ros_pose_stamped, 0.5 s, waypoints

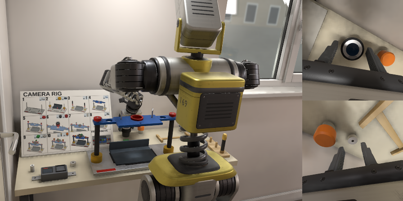R 594 -283 49, 20 28 -94, -82 57 0, 40. L 592 57 50, 33 9 -94, 26 -97 0, 69. Base. Camera -772 477 668, 88 -36 -30, -35 -93 8
right_pose: {position: {x: 0.5939, y: -0.2826, z: 0.0489}, orientation: {x: -0.456, y: 0.873, z: 0.080, w: 0.154}}
right_gripper: {position: 0.0405}
left_pose: {position: {x: 0.5919, y: 0.0571, z: 0.0498}, orientation: {x: -0.976, y: -0.130, z: -0.171, w: 0.022}}
left_gripper: {position: 0.0688}
base: {forward: 0.0000, left: 0.0000, turn_left: 0.000}

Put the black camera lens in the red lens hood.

right_pose: {position: {x: 0.5940, y: -0.2827, z: 0.0490}, orientation: {x: -0.456, y: 0.873, z: 0.080, w: 0.154}}
left_pose: {position: {x: 0.5914, y: 0.0572, z: 0.0463}, orientation: {x: -0.976, y: -0.130, z: -0.172, w: 0.022}}
left_gripper: {position: 0.0426}
